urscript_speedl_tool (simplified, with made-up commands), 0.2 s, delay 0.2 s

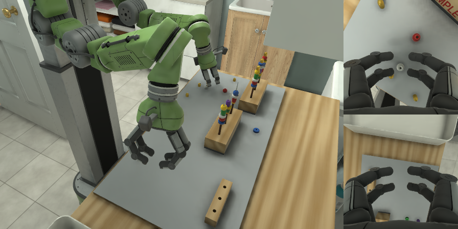R -34 440 362, -10 94 -32, -95 0 31, 24, tips 18 -21 130, 18 20 131, -18 20 130, -18 -20 130. L 173 600 938, 29 96 4, 12 0 -99, 26, tips 18 21 131, 18 -21 131, -18 -21 131, -18 21 130. Base. Camera 649, 0 64 77, 100 0 0

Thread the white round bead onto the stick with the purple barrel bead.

right: speedl(in_tool([0.000, 0.000, 0.000, 0.00, 0.00, 0.00]), a=5)
right: rq_move(206)
right: set_thumb([0.000, 0.000, 0.000])
right: set_index([0.000, 0.000, 0.000])
right: set_middle([0.000, 0.000, 0.000])
right: set_ring([0.000, 0.000, 0.000])
left: speedl(in_tool([-0.017, -0.002, 0.051, 0.00, 0.00, 0.00]), a=5)
left: rq_move(203)
left: set_thumb([0.000, 0.000, 0.000])
left: set_index([0.000, 0.000, 0.000])
left: set_middle([0.000, 0.000, 0.000])
left: set_ring([0.000, 0.000, 0.000])
set_base([0.000, 0.000, 0.00])
